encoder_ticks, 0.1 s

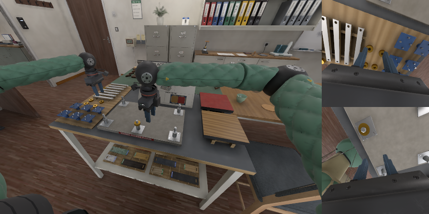R joints 97 15 -85 119 -82 93 -155, 514 152 109, 0 -1 -100, 99 -17 0, 42. L joints 115 76 -112 103 96 -91 118, 699 576 89, 0 -1 -100, -100 -4 0, 42. Torso joints 521. Base. Camera 146 24 455, 78 17 -60, 21 -98 0
3147,2214,1078,3405,1118,3103,284,42,3361,2910,775,3220,3145,1012,3393,42,521,0,0,2048

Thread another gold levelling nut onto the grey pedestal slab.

3143,2182,1078,3379,1111,3098,279,42,3333,2908,772,3183,3127,1038,3398,42,521,0,0,2048
